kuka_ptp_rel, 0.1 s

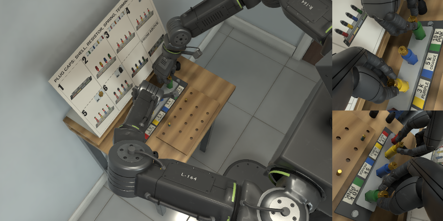R joints 83 29 -113 79 105 -43 -39, 532 -89 83, -3 -21 -98, 16 96 -21, 9, tips 12 28 105, 20 49 106, 5 50 105, -8 34 51, -18 33 47. L joints 90 20 -123 88 69 -38 49, 529 31 82, -18 12 -98, -81 55 21, 9, tips 13 -28 105, 20 -51 106, 5 -49 105, -8 -34 52, -18 -33 46. Torso joints 792. Base. Camera 187 399 1189, 24 -32 -92, -83 -56 -2

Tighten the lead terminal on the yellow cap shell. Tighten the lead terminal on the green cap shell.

R: PTP_REL {A1 1.34, A2 -0.28, A3 -2.07, A4 2.54, A5 -10.41, A6 0.53, A7 20.39}
R: GRIP(0.0)
L: PTP_REL {A1 -2.49, A2 0.57, A3 3.83, A4 -3.04, A5 8.96, A6 -2.76, A7 -20.43}
L: GRIP(0.0)
